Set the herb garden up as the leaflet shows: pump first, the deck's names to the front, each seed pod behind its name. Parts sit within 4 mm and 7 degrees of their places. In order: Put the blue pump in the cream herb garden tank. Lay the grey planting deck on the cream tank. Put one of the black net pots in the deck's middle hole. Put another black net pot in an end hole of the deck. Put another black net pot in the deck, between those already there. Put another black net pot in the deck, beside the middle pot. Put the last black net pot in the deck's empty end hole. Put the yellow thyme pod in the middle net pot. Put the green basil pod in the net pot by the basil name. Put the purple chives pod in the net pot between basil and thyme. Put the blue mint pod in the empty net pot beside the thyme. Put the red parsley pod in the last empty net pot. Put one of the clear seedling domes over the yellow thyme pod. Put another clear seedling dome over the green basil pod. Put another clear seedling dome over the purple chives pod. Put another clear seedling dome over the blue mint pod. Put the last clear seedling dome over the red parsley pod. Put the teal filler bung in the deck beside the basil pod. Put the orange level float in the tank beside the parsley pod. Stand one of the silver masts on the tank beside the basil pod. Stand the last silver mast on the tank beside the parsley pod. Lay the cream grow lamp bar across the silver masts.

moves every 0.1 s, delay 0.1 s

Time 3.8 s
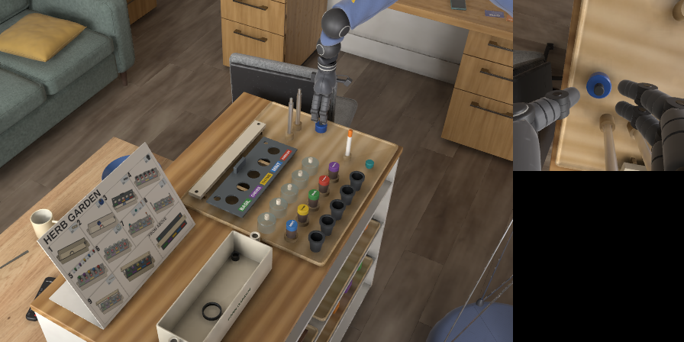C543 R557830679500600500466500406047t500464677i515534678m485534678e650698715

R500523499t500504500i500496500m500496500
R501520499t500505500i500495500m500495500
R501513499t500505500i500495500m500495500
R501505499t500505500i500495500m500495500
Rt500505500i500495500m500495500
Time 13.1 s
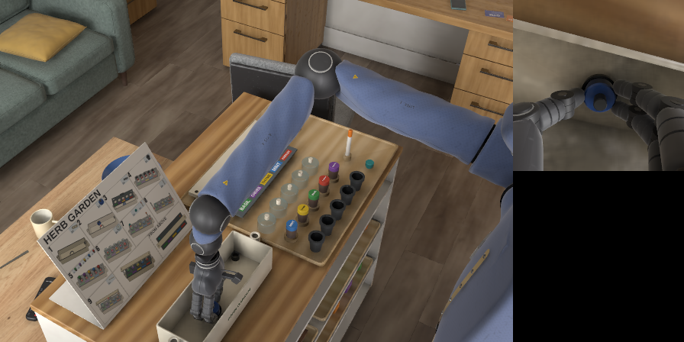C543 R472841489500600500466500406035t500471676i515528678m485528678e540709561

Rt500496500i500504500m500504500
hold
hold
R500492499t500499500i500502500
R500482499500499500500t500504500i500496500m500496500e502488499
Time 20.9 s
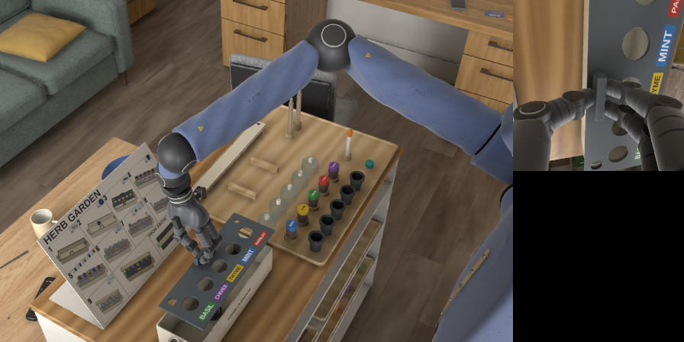C543 R466812509520597488585476452006t500485676i515514677m485514677e544690559

R499504493
hold
hold
hold
R499502498499500499500
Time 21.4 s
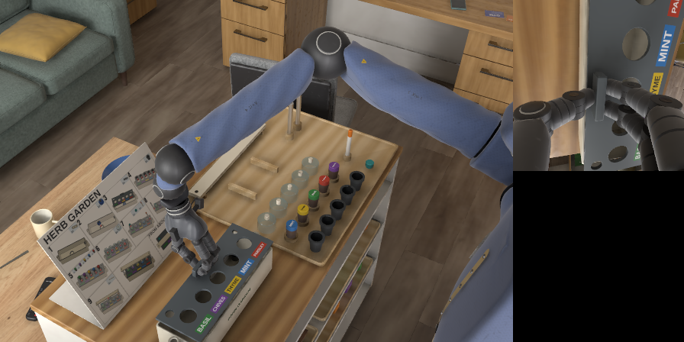C543 R465815503520597488585476452006t500485676i515514677m485514677e542693557

R498506498499500498500
R499508498
R501508498
R501507499
R501505499
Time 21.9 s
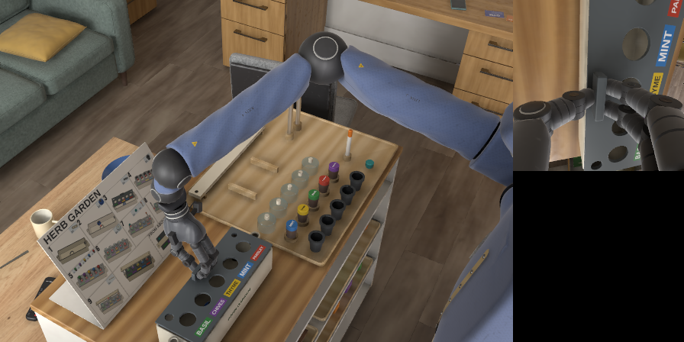C543 R464819502522597487584475453006t500485676i515514677m485514677e541696556

R500502499
R500500499
hold
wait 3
R501499499t500512495i500490496m500490496
Rt500499500i500499500m500499500
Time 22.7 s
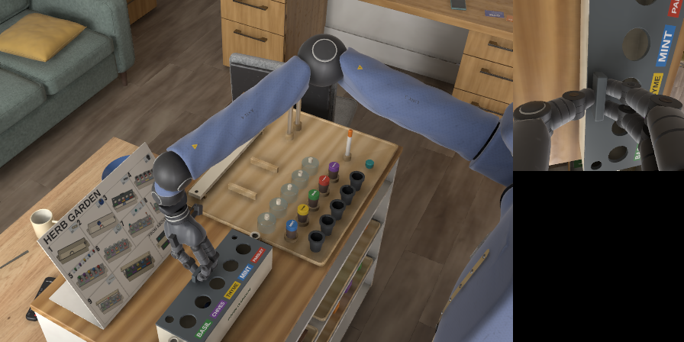C543 R464821503522597487584475453006t500485676i515514677m485514677e541697556

Rt500498500i500501500m500501500
Rt500498500i500503500m500503500
Rt500497500i500504500m500504500
Rt500495500i500505500m500506500
Rt500494500
Ri500503500
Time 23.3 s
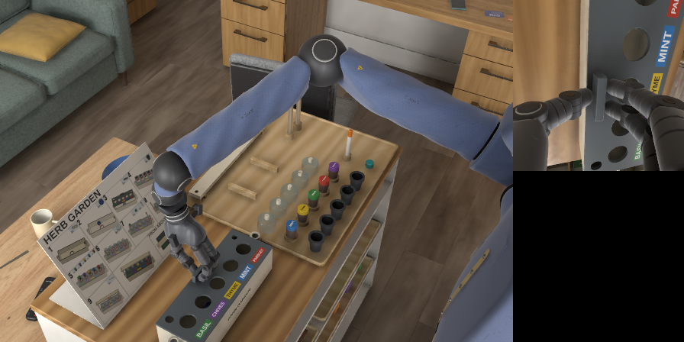C543 R464821503522597487584475453016t500480676i515519678m485519678e541697556

hold
hold
R500495498t500491500i500509500m500509500
R500489498t500485500i500515500m500515500
R503479500501501500500e503487498
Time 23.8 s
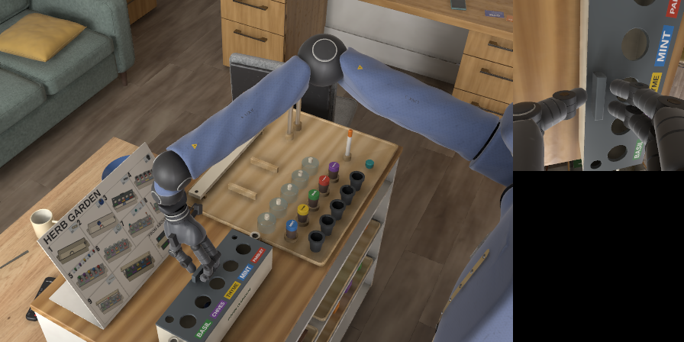C543 R464820503522597487584474453033t500471676i515526678m485527678e541697556

R507469502501502500500e508479502
R517468507501505501500
R532479514502509501500
R543492521503513501500
R548502524503516502500
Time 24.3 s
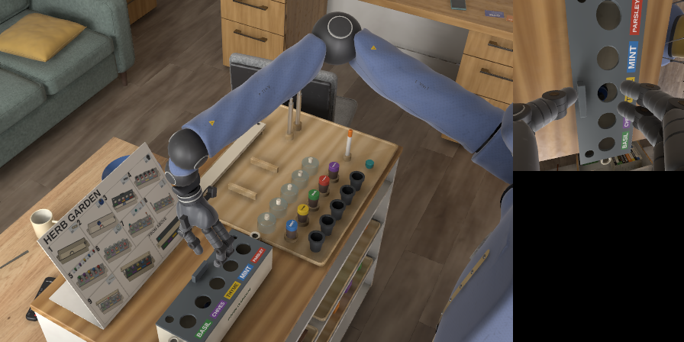C543 R474808507519597488579478444053t500461676i515537678m485537678e549688565

R549508523504517502500
R547510521504518502500e535508544
R546511520504518501500
R544510520504518501500
R543510520504518502500
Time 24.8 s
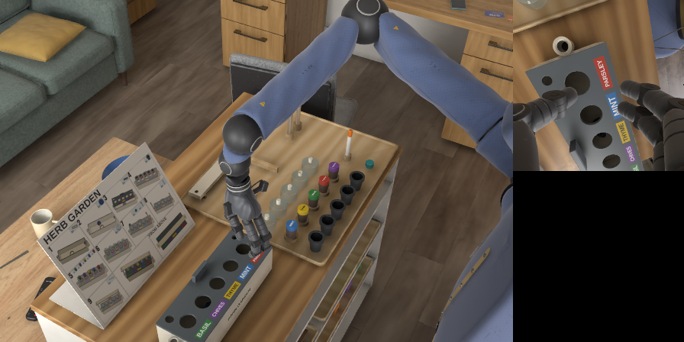C543 R498813520510599490558486420053t500461676i515537678m485537678e568690591

R544509521504518502500e535509531
R545510521504518502500e536507529
R546510521504518502500e537506527
R546510521504517501500e537510527
R548511522504517501500e538510525
